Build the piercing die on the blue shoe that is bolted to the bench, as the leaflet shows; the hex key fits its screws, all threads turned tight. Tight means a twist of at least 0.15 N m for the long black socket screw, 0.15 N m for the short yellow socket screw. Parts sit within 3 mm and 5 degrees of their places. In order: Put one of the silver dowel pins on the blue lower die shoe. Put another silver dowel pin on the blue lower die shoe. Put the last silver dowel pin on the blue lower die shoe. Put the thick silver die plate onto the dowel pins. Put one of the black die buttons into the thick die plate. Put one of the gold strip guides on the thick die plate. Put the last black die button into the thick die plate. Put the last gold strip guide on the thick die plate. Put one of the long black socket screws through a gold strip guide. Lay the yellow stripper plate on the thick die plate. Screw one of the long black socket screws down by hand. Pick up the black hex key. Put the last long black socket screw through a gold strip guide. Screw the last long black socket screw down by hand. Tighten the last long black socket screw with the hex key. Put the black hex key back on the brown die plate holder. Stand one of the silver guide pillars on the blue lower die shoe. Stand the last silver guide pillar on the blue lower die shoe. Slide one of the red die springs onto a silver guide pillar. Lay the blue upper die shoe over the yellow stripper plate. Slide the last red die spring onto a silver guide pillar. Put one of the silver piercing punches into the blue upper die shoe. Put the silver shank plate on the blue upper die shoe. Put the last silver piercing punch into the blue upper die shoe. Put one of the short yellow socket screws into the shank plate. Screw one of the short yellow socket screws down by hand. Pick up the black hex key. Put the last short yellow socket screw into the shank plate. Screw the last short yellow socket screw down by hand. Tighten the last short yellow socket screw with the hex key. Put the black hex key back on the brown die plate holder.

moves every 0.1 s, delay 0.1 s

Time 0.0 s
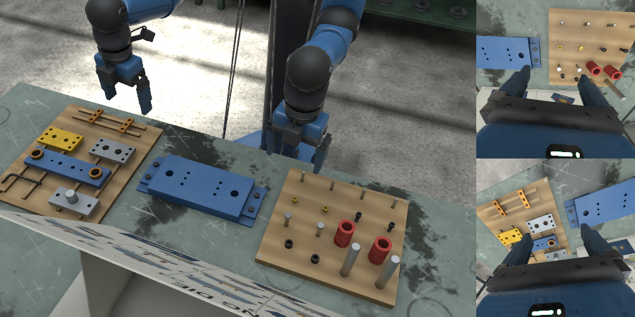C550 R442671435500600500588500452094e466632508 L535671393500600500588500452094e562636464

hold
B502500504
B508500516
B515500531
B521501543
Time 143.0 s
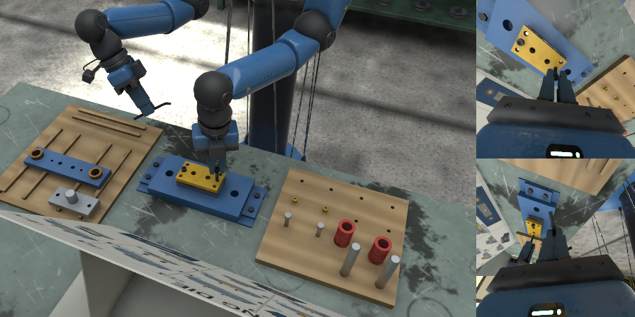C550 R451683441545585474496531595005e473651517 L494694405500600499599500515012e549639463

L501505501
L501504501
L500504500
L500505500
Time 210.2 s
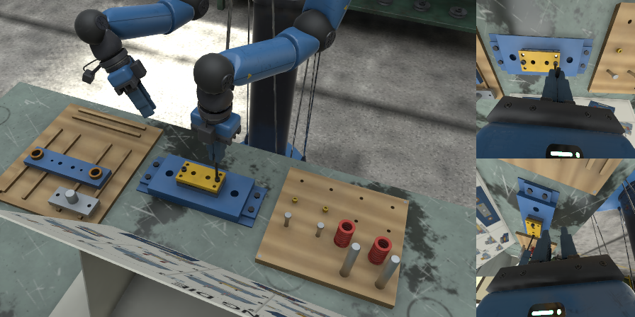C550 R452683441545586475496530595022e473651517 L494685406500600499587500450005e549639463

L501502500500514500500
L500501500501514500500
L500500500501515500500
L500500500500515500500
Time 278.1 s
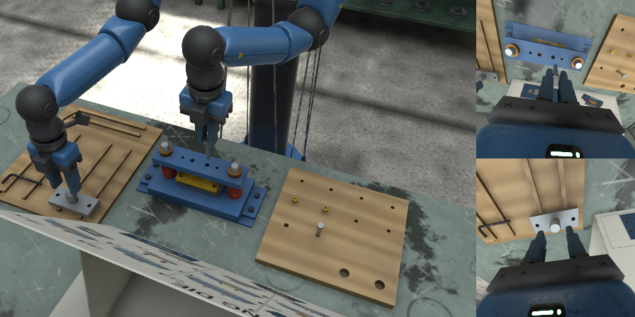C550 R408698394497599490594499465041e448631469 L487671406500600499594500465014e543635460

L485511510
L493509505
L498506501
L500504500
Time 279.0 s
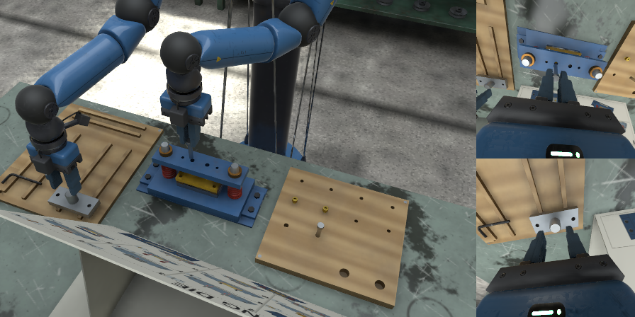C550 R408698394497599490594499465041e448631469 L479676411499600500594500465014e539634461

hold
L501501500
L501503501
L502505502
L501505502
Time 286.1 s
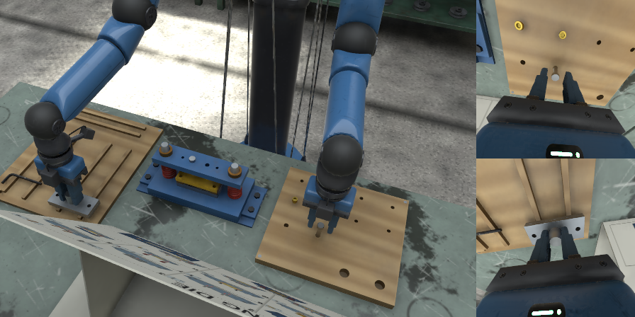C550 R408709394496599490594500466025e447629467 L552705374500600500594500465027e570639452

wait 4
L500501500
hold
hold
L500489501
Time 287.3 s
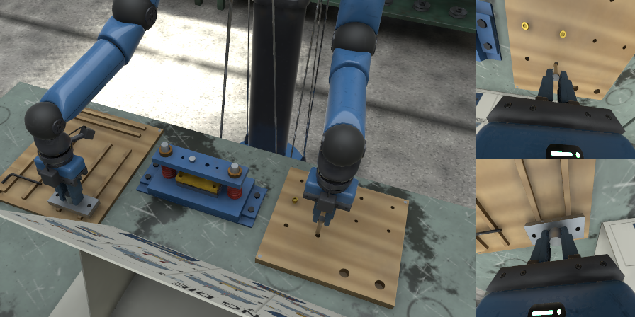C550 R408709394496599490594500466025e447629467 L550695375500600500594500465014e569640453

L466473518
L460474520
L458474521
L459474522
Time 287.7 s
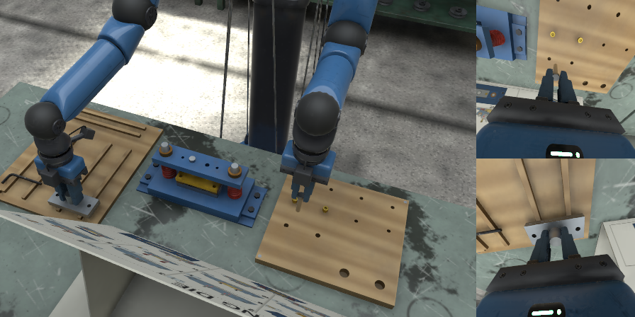C550 R408709394496599490594500466025e447629467 L537684382500600500594500465014e565640456

L459474522499501501500
L458475521497501502500
L457478521496500503500
L455484523497500504500
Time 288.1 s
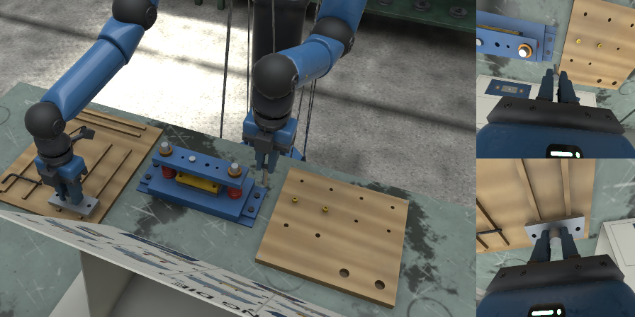C550 R408709394496599490594500466025e447629467 L518673391499600497593500464014e557640458

L454491524
L455499524502500500500
L459506523504500498500
L468512518504500497500
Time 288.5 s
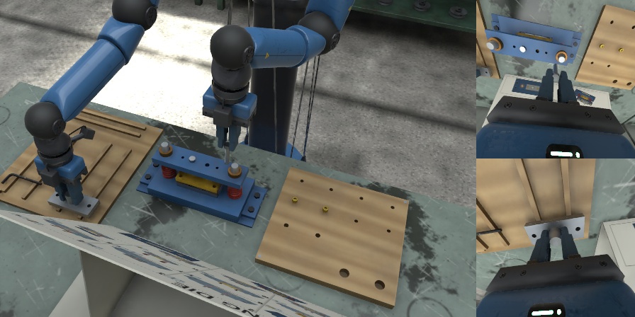C550 R408709394496599490594500466025e447629467 L498669402497600496593501465014e549638461

L480516512503500498500
L491514506
L498509502
L500505501500500500500
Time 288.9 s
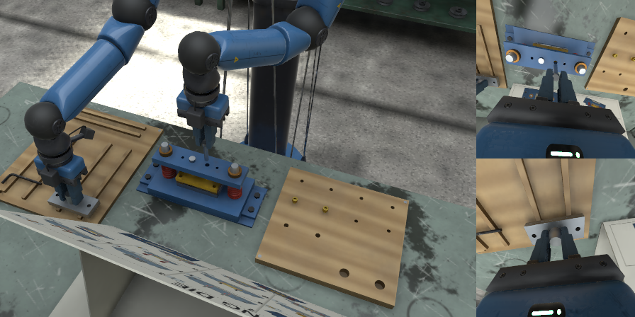C550 R408709394496599490594500466025e447629467 L488675407500600500594500465014e544636461

hold
L500501500
hold
hold
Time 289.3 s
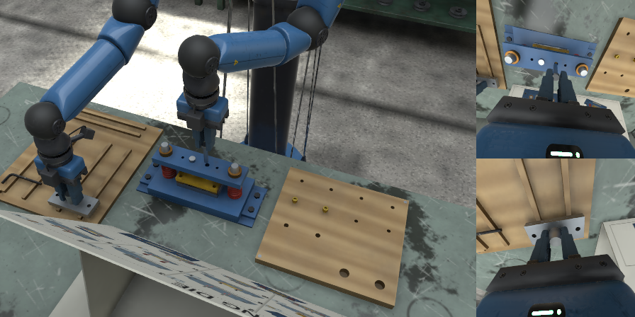C550 R408709394496599490594500466025e447629467 L488676407500600500594500465014e544636461

L501499500
hold
hold
hold
L500501501
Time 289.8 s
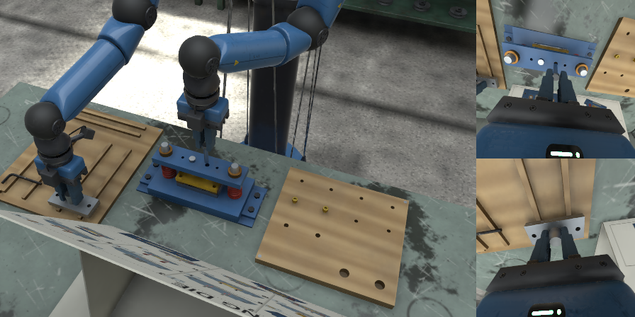C550 R408709394496599490594500466025e447629467 L488676407500600500594500465014e544636461

L501503501
L502504501
L501505500
L500505500
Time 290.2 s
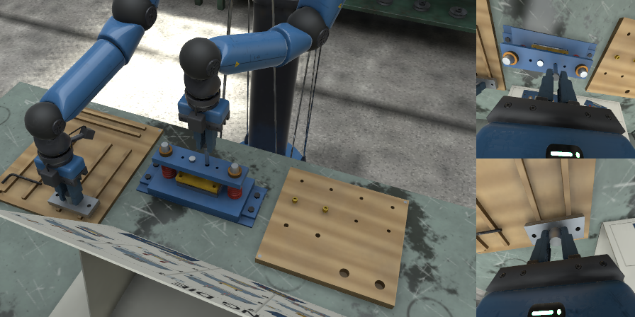C550 R408709394496599490594500466025e447629467 L488678408500600500594500465014e544637462

L500505500
L500505500
L500505500
L500505500
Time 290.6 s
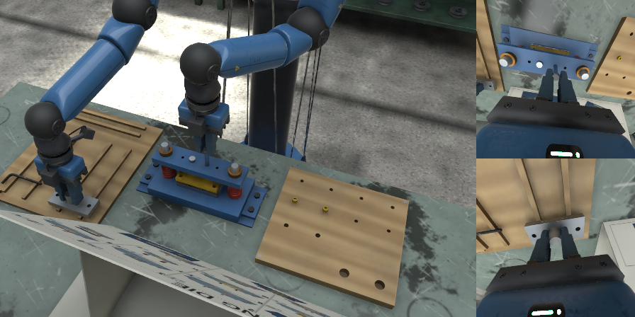C550 R408709394496599490594500466025e447629467 L488680407500600500594500465014e545637462

L501505500
L501505500
L500505500
L500505500
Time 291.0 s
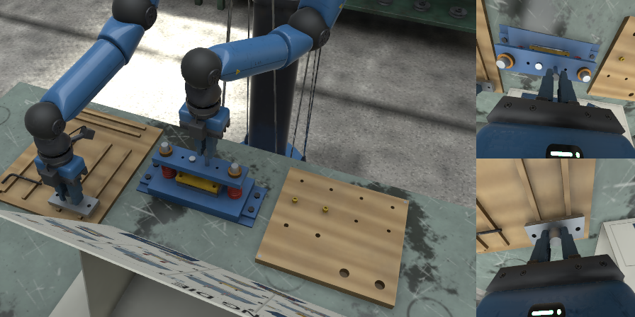C550 R408709394496599490594500466025e447629467 L488683407500600500594500465014e545637462

L500505500
L500505501
L500505501
L500505500
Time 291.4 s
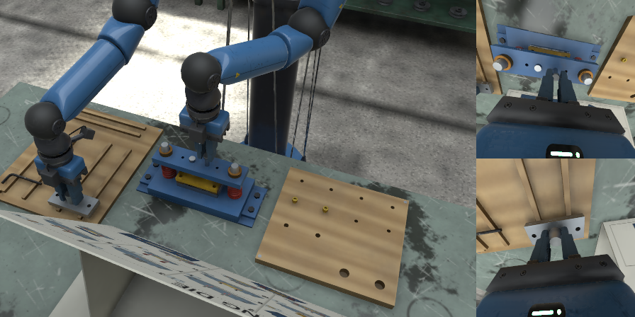C550 R408709394496599490594500466025e447629467 L488685408500600500594500465014e545637462

L500505500
L501504500
L501505500
L500505500
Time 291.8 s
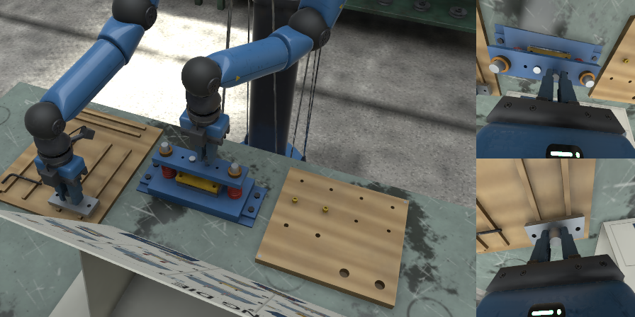C550 R408709394496599490594500466025e447629467 L488688407500600500594500465014e545637463

L500505500
L500505500
L500505500
L500505500
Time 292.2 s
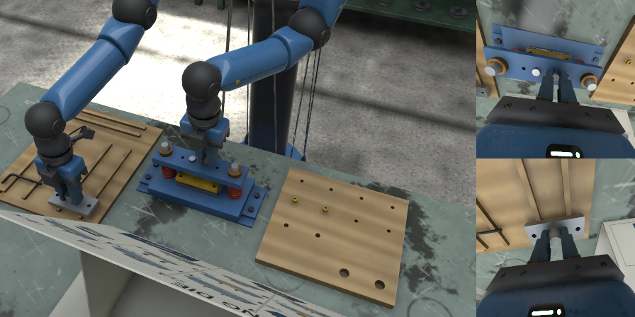C550 R408709394496599490594500466025e447629467 L488690407500600500594500465014e546637463

L500505500
L500504500
hold
hold
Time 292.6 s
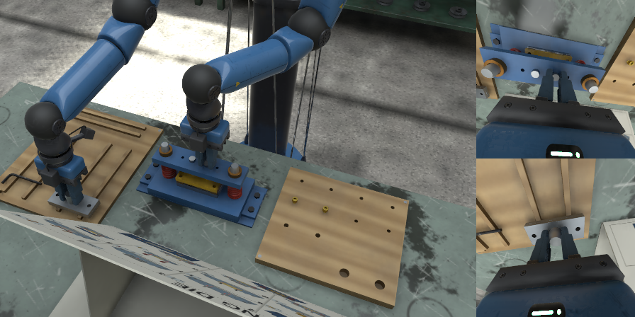C550 R408709394496599490594500466025e447629467 L488692407500600500594500465014e546637463

R502491500 L500500500500500500512
R506482501 L500499500
R515475502 L500498500
R526472505 L500496500500500500516
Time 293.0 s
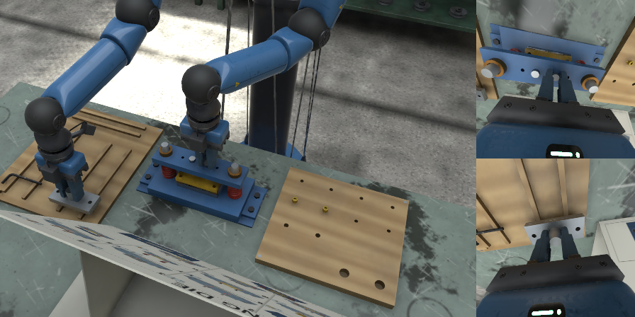C550 R410705394497600491594500466025e448631469 L488692407501600500594500465018e546638463

R535470507 L502487501
R540469507 L506478501
R541469507500501500500 L517476498500498501500
R541469507 L529479495500496500500
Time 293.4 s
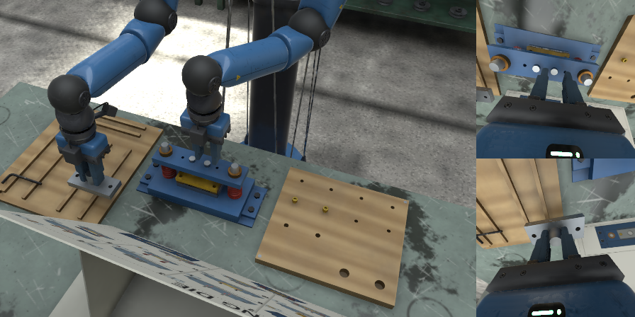C550 R426693397496599491594500466025e457638476 L490685407500600500594500465030e546637462

R542469507 L540488492500495500500
R542470508 L547497490500495500500
R544475508 L551506490500494500500
R546480509 L550514491500494500500
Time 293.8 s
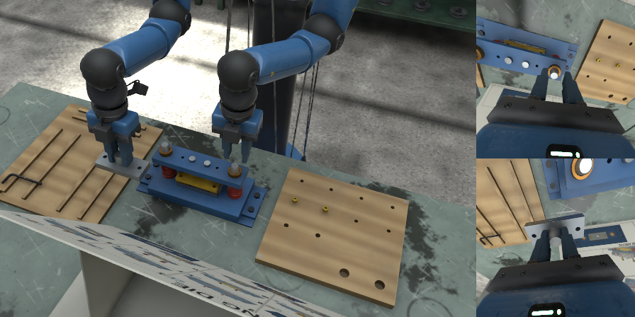C550 R444680401496600491594500465025e464642481 L508681403500600500596500472030e554641464

R548488509 L545524492500494499500
R549494509 L540532492500494499500
R549498510 L536537493500494500500
R548499509 L533536494499495500500
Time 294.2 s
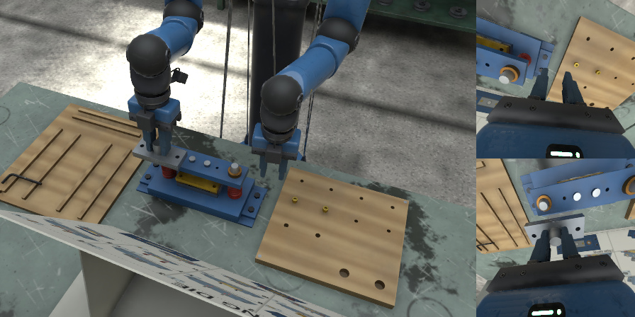C550 R465677405496599491594501465025e471644485 L528693399500600501598500482030e564645468

R542499508 L528530495499496500500
R534500507 L522523496499496500500
R521505505 L513514498
R510510502 L507507499500499499500
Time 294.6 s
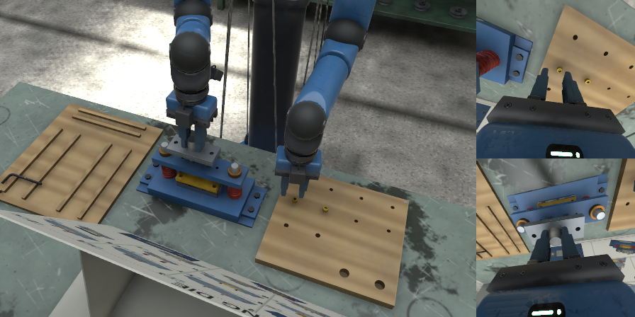C550 R482678408496600491594500465025e477646489 L539706397499600500599501488030e569647471

R504510501 L503503500
R501506501 L501501500
hold
R500499501
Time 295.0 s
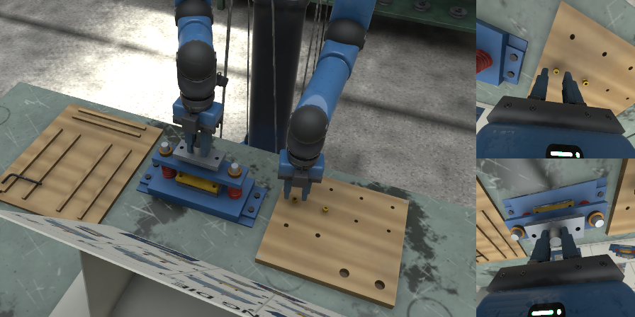C550 R484683409496600491594500465025e478646490 L540707397500600500599500488030e570647471

hold
hold
hold
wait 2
R500498500
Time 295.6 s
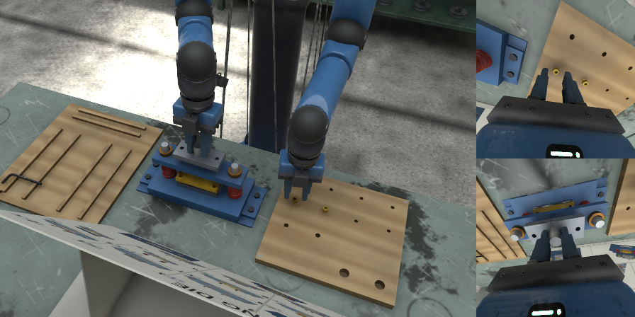C550 R484683409496600491594500465025e478646491 L540707397500600500599500488030e570647471

R500500501499500500500
R500502501498499500500
R500502501
R500501500
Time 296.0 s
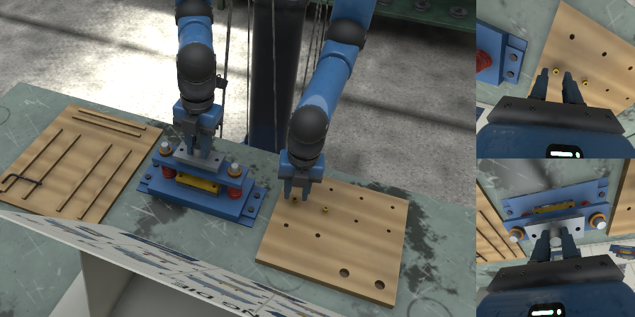C550 R483684409497599489594500466025e477647492 L540707397500600500599500488030e570647471

R500501501
R500501501
R500502500
R500502500
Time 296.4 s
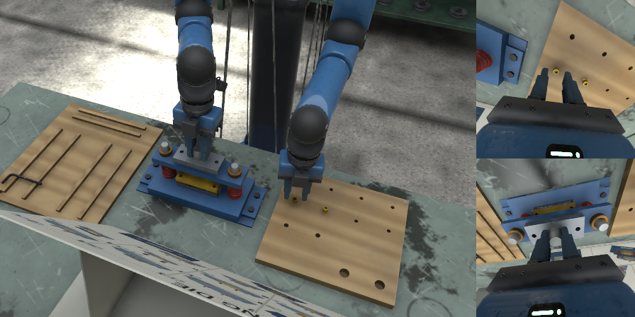C550 R483686409497599489594500466025e477647492 L540707397500600500599500488030e570647471

R500501501
R500500501
R501500501
hold
hold
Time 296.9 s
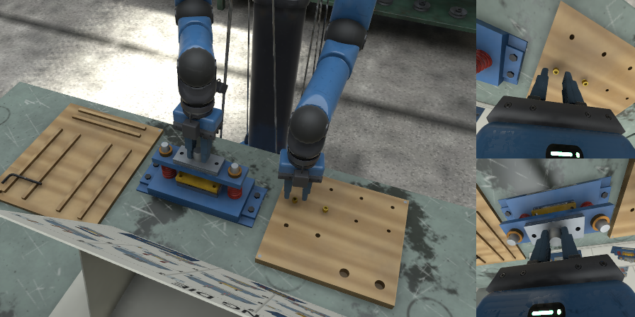C550 R483687408496599489594500466025e477647492 L540707397500600500599500488030e570647471

R500500501500500500510 L501505501
R500498500 L501511502500499501500
L501511502
R500495500 L500508501499500500470
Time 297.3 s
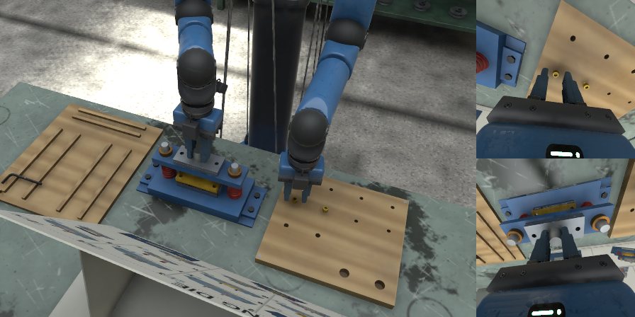C550 R483687408496599490594500466033e477647492 L540710397500600500599500489030e570647471

R500487501 L500505501
R499479500500500500485 L500502500500500500500
R495479500500501500500
R490483500499504500500 L500500500
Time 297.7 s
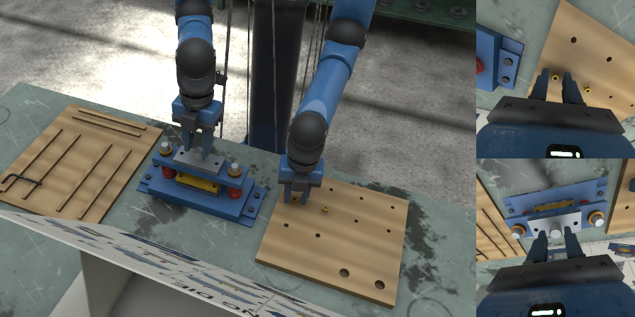C550 R483680409496599489594500466035e477646491 L541712397500600500599500489022e570647471

R482489501499508500500
R474495502498511499500
R463500502497514499500
R456503502497516499500
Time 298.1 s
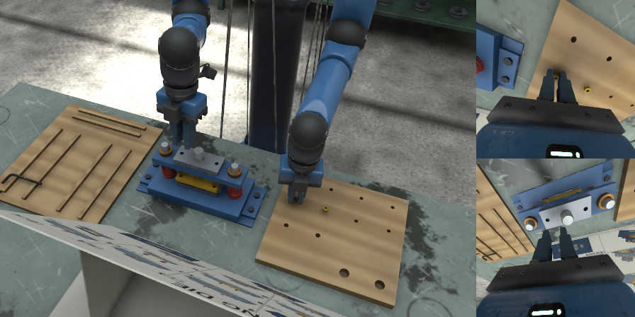C550 R473677409496599487588498453020e475646491 L541712397500600500599500489011e570647471

R458506502497517498500
R463508501497517498500
R463511501497517498500
R460513501496517498500
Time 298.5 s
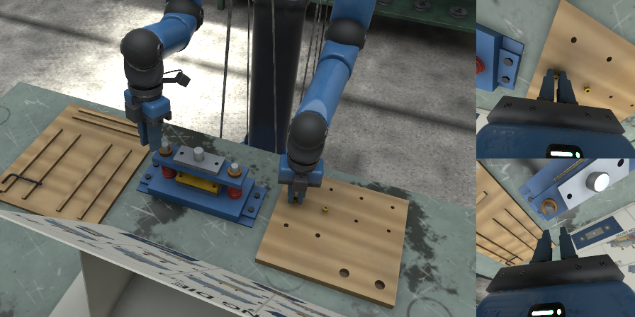C550 R455680409495599484573493432020e471647493 L540712397500600500599500489011e570647471

R458514502496517498500
R458514502496517498500
R458514502496517498500
R458513501497517499500
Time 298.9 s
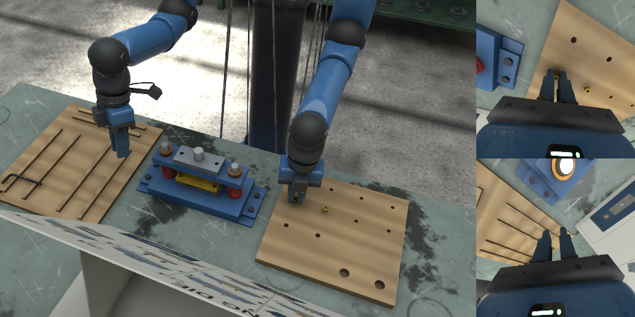C550 R436686410494598480552486416020e467647495 L541712397500600500599500489011e570647471

R458513501497518499500
R457514502496518498500
R457514502495517497500
R457514502495516497500
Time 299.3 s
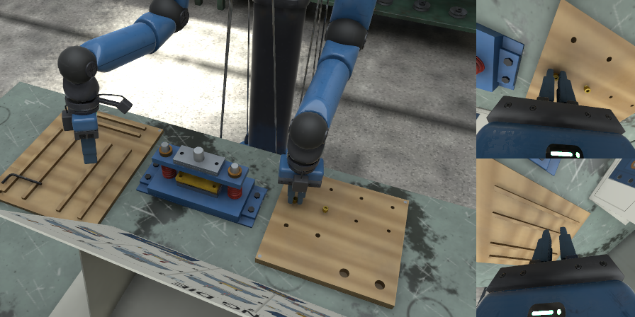C550 R415693411492597476524478405020e460646493 L541712397500600500599500489011e570647471

R457514502496516497500
R456514501496517496500
R456514501496517496500
R457514502496517497500
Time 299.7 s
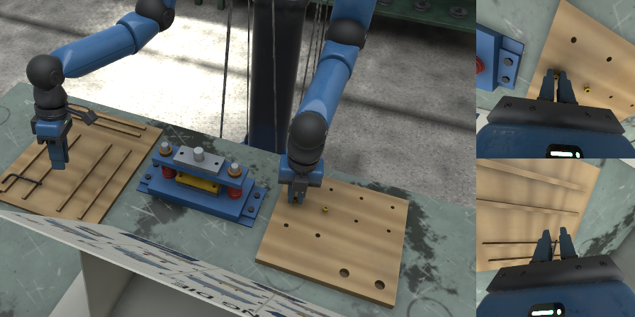C550 R398699411491596472501472404020e453644491 L541712397500600500599500489011e570647471

R458513502496516497500
R460512502496515497500
R468510502496513497500
R476508501497510498500
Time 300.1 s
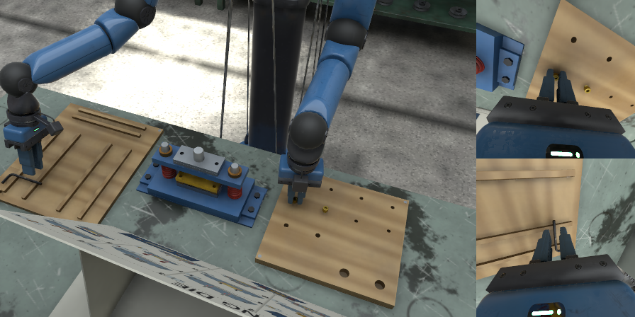C550 R379705412489595469476467409020e443639486 L540712397500600500599500489011e570647471

R485505500498506499500
R492502501499503500500
R496500501
R498499500500501500500
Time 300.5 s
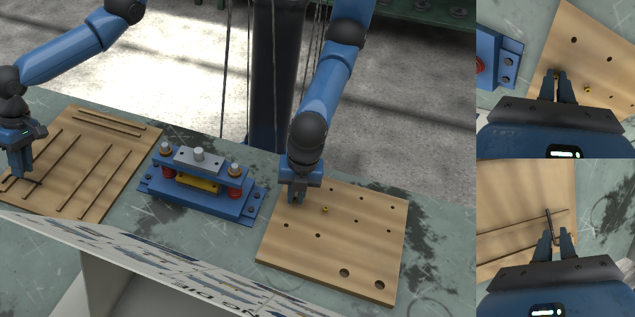C550 R373708412488594468468466412020e437635484 L540712397500600500599500489011e570647471

hold
hold
hold
L500490500
L499478500
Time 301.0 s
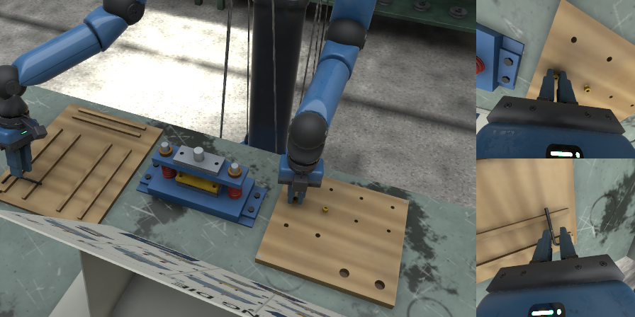C550 R373707412488594468467466412020e437635484 L540712397500600500599500489011e570647471

L495469501
R500500500 L489466503500498500500
L478465506500497500500
L469465508501496500500
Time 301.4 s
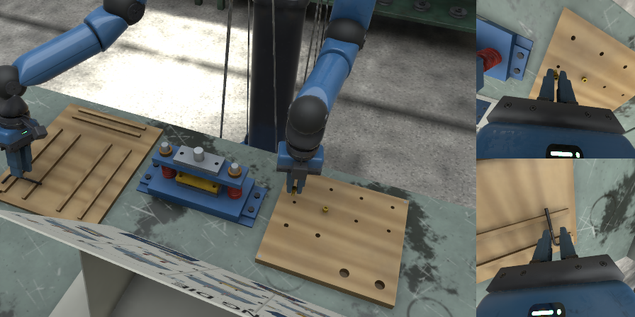C550 R373707412488594468467466412020e437635484 L538700398500600499600500490011e569647471

L465464508501496500500
L464464508500496500500
L463465508498495501500
L462467509497495503500
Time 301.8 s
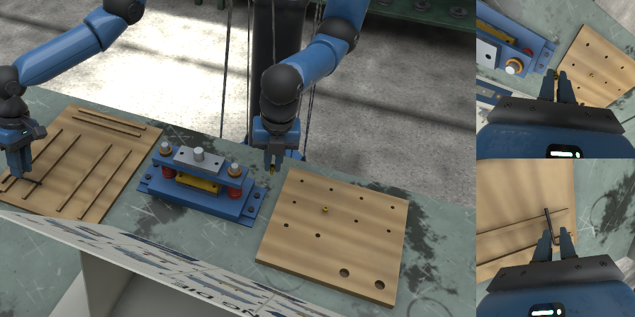C550 R373707412488594468467466412020e437635484 L523684401500600499600500497011e563645468

L458474510498495503500
L455482511499496502500
L453491511501496500500
L451498512504495498500
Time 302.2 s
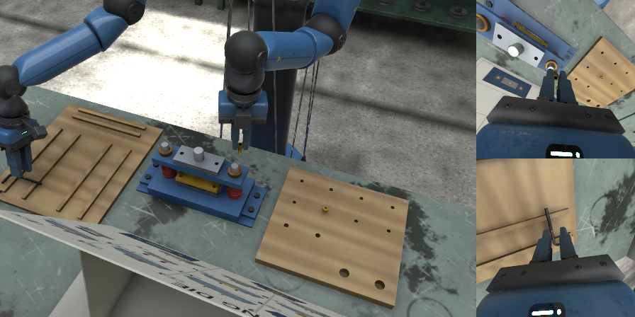C550 R373707412488594468467466412020e437635484 L504672405497600496600503504011e554642465

L451500512504495498500
L453501512502496499500
L460502510500497500500
L470504508500497501500
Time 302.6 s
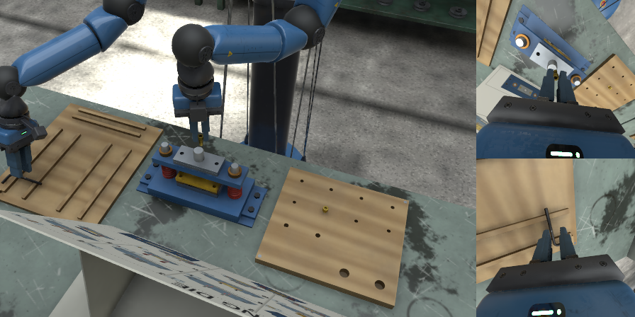C550 R373708412488594468467466412020e437635484 L483672410501600500599499511011e541634461

L482511505
L492517502
L498514501
L500509500
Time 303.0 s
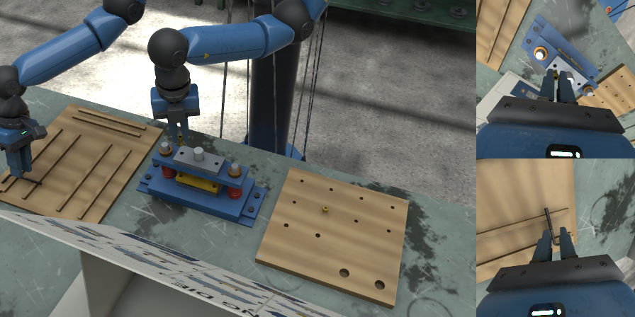C550 R373707412488594468467466412020e437635484 L473677413500600500599500514011e535631461

L500505500
hold
L500500500
hold
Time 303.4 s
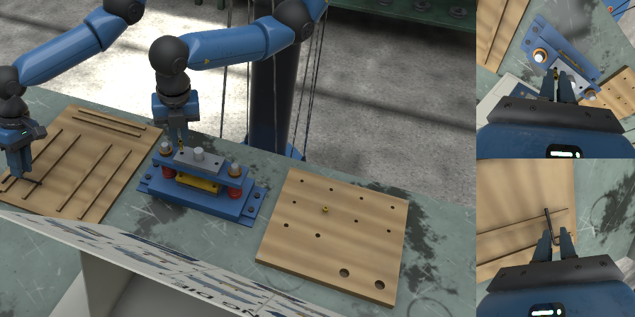C550 R373707412488594468467466412020e437635484 L473680413500600500599500514011e536632461

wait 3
L500501500
L500503500
L501504501
L501505501
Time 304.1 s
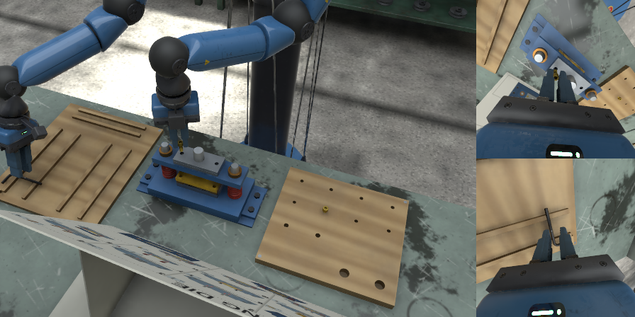C550 R373707412488594468467466412020e437635484 L473681413500600500599500514011e536632461

L500505500
L500505500
L500505500
L501505501
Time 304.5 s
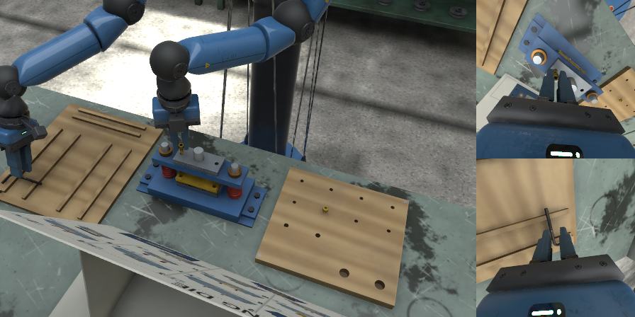C550 R373707412488594468467466412020e437635484 L473683413500600500599500514011e536632462

L501505501
L500505500
L500505500
L500505500
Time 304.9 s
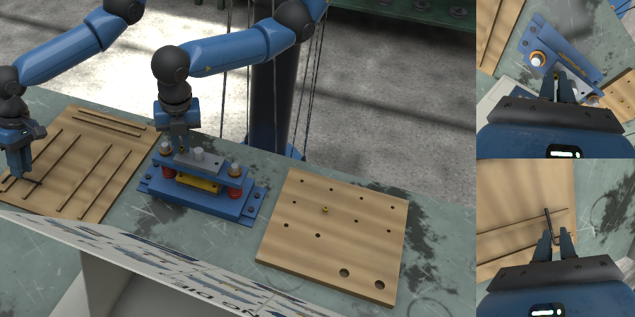C550 R373707412488594468467466412020e437635484 L473685413500600500599500514011e536632462

L500505500
hold
hold
hold
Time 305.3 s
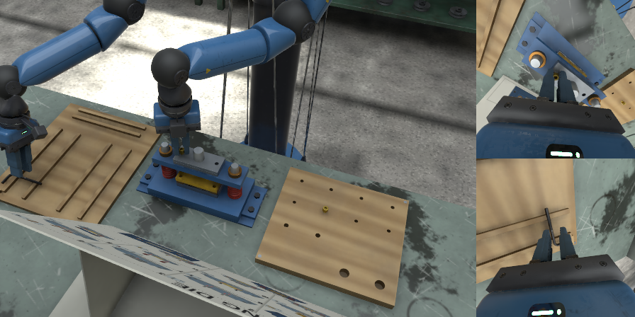C550 R373707412488594468467466412020e437635484 L473687413500600500599500514011e536632462

L501501500500507500500
L501500500500517500500
L501500500499532500500
L501500500499544500500
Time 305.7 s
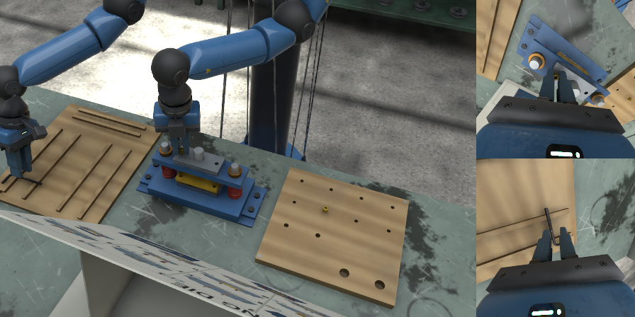C550 R373708412488594468467466412020e437635484 L473687413500600500600500501011e536632462

L500500500500548500500
L500500500500549500500
L500500500500549500500
L500500500500549500500
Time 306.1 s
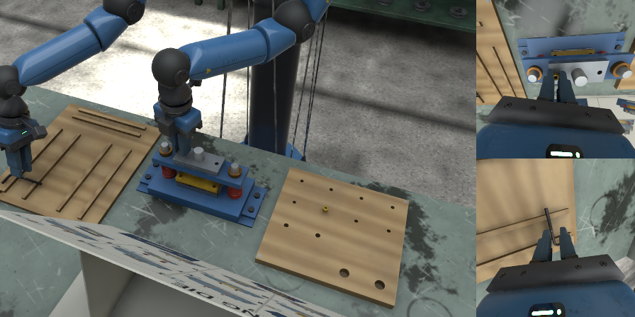C550 R373707412488594468467466412020e437635484 L473687413500600500577500436011e537633462

L500500500499549500500
L500500500499550500500
L500500501500550500500
L500500501500549500500
